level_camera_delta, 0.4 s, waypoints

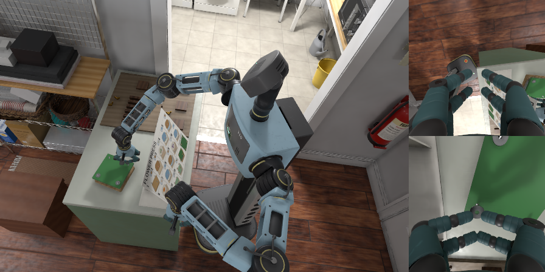R -273 1245 668, 0 100 0, -100 0 2, 10, tips 19 -13 108, 19 13 109, -19 6 108, -19 -6 108. L 0 990 300, 1 100 0, -97 1 25, 15, tips 18 15 131, 19 -16 131, -19 -15 131, -19 16 131. Base. Camera 2142, 8 83 56, 100 -9 0

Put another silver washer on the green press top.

R500506501500500500490t500503499i500495497m500498498r500502499 L500500500500500501501t500500500m500500500r500500500 B500500500
